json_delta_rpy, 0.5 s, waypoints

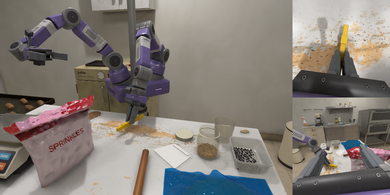R 319 -510 338, 81 58 -7, 58 -80 15, 94. L 462 -250 41, 18 -42 -89, -92 -39 0, 12. Camera 1204 -545 457, -83 43 -36, 47 88 -3

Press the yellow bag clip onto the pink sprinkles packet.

{"right": {"position": {"x": 31.0, "y": 43.8, "z": -33.4}, "rotation": {"roll": -2.1, "pitch": 10.1, "yaw": 1.6}, "grip": 0.50}, "left": {"position": {"x": 38.3, "y": -2.6, "z": 43.9}, "rotation": {"roll": -7.1, "pitch": -3.7, "yaw": 7.2}, "grip": 0.00}}
